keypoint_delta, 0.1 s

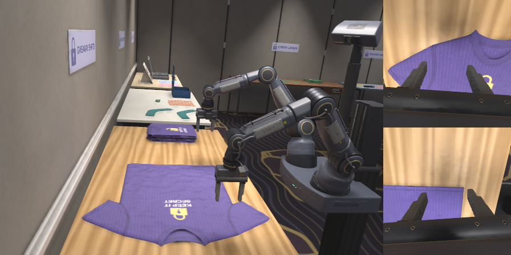R 114 504 1709, 0 99 12, 97 -3 23, 73. L 178 558 1035, 1 100 0, -99 1 -11, 73. Base. Camera 718, 2 28 96, 100 -8 0

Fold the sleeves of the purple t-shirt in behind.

R494542488506500496494503488 L497529499505499500493500499 B500500500
